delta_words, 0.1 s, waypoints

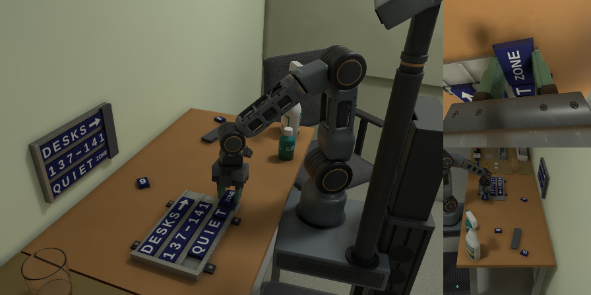R 23 651 871, 0 100 0, 93 0 -37, 40. Base. Camera 690, 0 49 87, 100 0 0

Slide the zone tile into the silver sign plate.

R right 1 down 6 close 10 B501500500
